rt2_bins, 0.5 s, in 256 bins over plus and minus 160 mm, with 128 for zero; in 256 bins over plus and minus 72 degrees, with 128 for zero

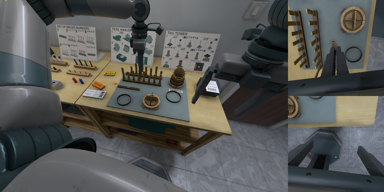R 399 -130 245, 0 0 -100, 0 -100 0, 128. L 558 222 205, 1 0 -100, -96 -29 -1, 4. Base. Camera 127 30 521, 60 24 -76, 37 -93 0

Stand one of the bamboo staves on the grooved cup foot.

0 128 127 128 128 128 128 0 67 53 123 128 128 133 255 128 128 128
